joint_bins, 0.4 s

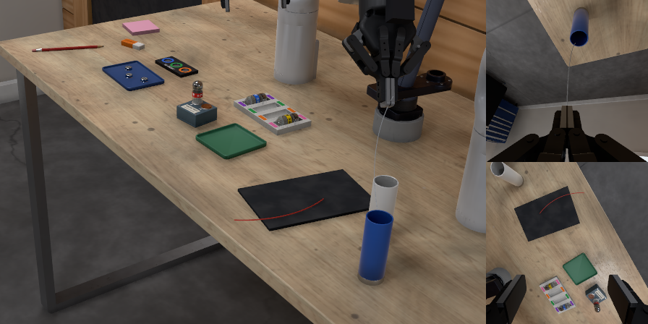R joints 53 23 11 73 -11 81 25, 376 53 334, -5 12 -99, 92 -39 -9, 85. L joints 25 -5 -9 124 37 72 54, 330 360 301, 24 54 -81, -96 25 -12, 0. Camera 963 1149 731, -41 -77 -49, -89 45 4

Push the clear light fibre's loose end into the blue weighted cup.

128 128 128 128 128 128 128 255 127 135 128 141 134 112 115 1
